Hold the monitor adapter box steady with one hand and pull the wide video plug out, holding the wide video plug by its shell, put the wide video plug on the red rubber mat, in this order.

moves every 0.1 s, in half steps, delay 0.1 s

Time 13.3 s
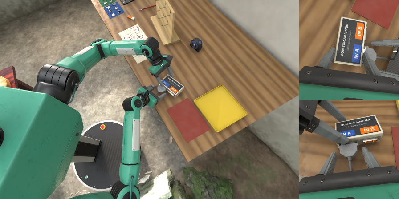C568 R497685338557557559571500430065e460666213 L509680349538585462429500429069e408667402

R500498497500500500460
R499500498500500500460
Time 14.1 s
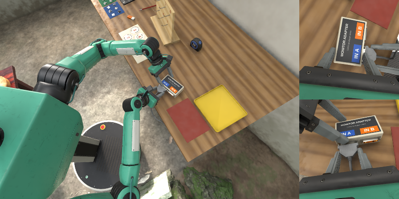C568 R496685338557557559572500430042e460666212 L509680349537584461428499430069e408667402

R478498477e508490485 L508500509
R476494474e509494482
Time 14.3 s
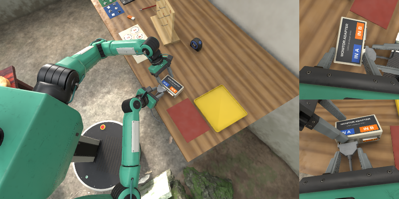C568 R494685336557557559572500430032e461665210 L510680350538584462429500429069e408667402

R478486474499500498468 L500500500
R487486485
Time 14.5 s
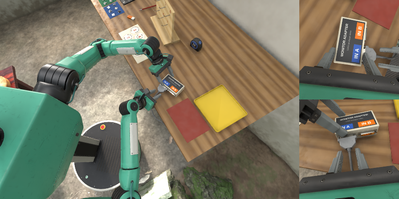C568 R492684333557557559572500430024e462665208 L510680350538585462429500429069e408667402

R493492495
hold
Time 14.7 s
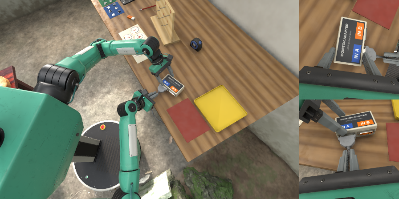C568 R491683332557557559572499430000e462665207 L510680350538585462429500429069e408667402

R499498498 L499498498
hold
